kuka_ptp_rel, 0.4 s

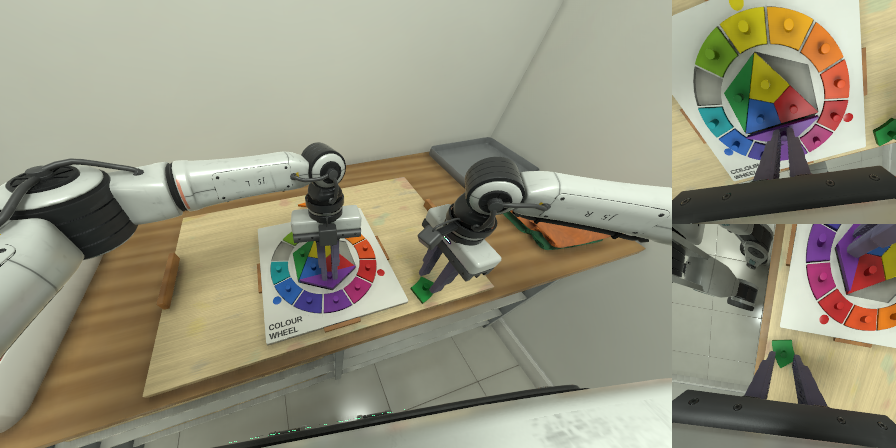R joints 76 64 -84 127 -99 88 -37, 357 -252 71, 1 0 -100, 98 17 1, 32. L joints 85 5 -95 78 -83 87 -109, 410 -33 59, -21 0 -98, -2 -100 0, 12. Torso joints 352. Base. Camera 148 -11 519, 66 -9 -74, -14 -99 0

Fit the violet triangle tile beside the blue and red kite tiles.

R: PTP_REL {A1 -0.27, A2 -0.14, A3 -2.20, A4 -0.45, A5 -1.56, A6 -1.92, A7 0.29}
L: PTP_REL {A1 -0.53, A2 0.01, A3 -0.38, A4 -0.16, A5 -0.42, A6 -0.51, A7 -0.19}
L: GRIP(0.0)
SET_torso({t1 3.1})
